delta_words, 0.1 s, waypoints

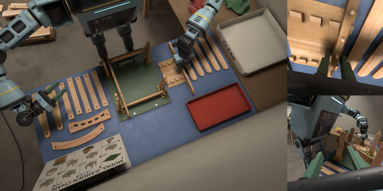R -385 902 305, 65 5 76, 71 -38 -59, 60. L 270 1076 498, 10 96 -25, 93 0 38, 25. Base. Camera 1112, 3 96 28, 100 -3 0

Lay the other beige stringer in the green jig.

R right 0 tipnear 1 L right 0 ccw 1 close 23 B500500500
